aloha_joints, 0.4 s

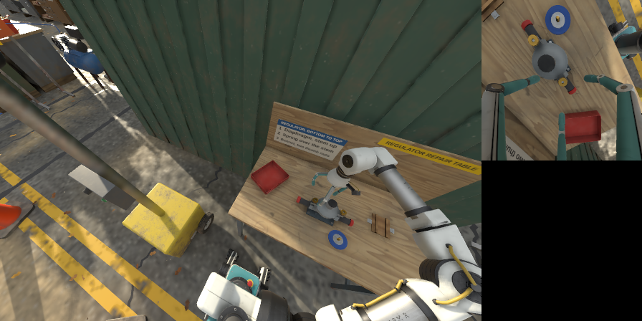R joints 128 42 -115 83 -66 91 103, 580 -205 198, 0 0 -100, -40 92 0, 106, tips 0 -59 200, 52 30 200, -52 30 200. Torso joints 290. Base. Camera 119 22 945, 52 25 -82, 42 -91 -1
[2.230, 0.733, -2.008, 1.449, -1.160, 1.594, 1.791, 0.61, 0.000, -0.059, 0.200, 0.052, 0.030, 0.200, -0.052, 0.030, 0.200, 0.290, 0.000, 0.000, 0.000]

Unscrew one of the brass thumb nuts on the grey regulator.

[2.230, 0.732, -2.009, 1.451, -1.161, 1.595, 1.793, 0.53, 0.000, -0.053, 0.200, 0.046, 0.026, 0.200, -0.046, 0.026, 0.200, 0.290, 0.000, 0.000, 0.000]
